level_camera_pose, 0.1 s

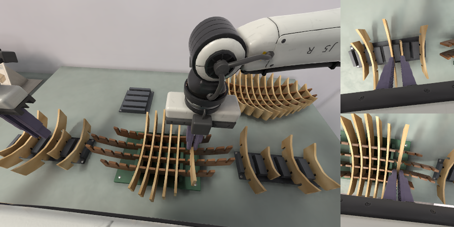R 60 349 175, 1 100 0, 100 -1 -9, 5. L -382 361 216, 1 100 0, 100 -1 -9, 17. Base. Camera 469, 0 78 63, 100 0 0
R515587294501600500600499491005 L405590304501600500600499491017 B500500500

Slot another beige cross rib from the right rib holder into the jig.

R513592294500600500600500491000 L401594304500600500600500491017
